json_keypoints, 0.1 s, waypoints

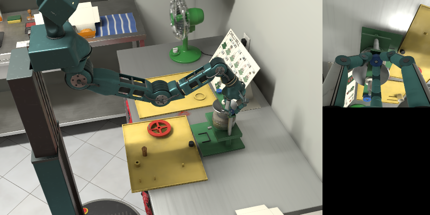R 701 -51 235, 0 -1 -100, -96 29 0, 20, tips 0 -18 152, 15 9 152, -18 10 152. Base. Camera 179 -1266 1356, 13 75 -64, 98 -20 -4
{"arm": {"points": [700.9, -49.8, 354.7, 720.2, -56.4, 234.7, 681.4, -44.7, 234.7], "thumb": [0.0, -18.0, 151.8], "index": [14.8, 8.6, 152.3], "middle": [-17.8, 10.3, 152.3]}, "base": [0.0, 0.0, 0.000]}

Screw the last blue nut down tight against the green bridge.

{"arm": {"points": [701.2, -48.6, 355.0, 711.4, -56.5, 235.0, 690.4, -42.1, 235.0], "thumb": [0.0, -0.3, 142.1], "index": [-10.1, -5.4, 134.8], "middle": [9.8, -6.0, 134.5]}, "base": [-0.1, 0.0, 0.000]}
